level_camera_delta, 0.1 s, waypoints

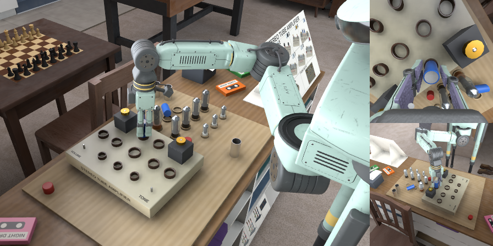R -105 675 823, -6 100 -1, -23 -1 97, 38. Base. Camera 785, 2 62 78, 100 -4 0

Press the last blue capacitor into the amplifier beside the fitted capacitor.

R500460502500500500500 B500500500
